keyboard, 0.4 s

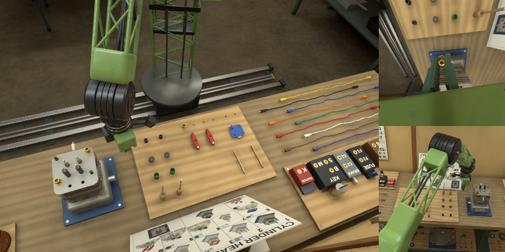R -133 669 330, 0 100 1, 47 1 -88, 12. Base. Camera 864, 8 85 53, 100 -9 0

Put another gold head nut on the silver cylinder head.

> a62 r42 s57 q27 x12
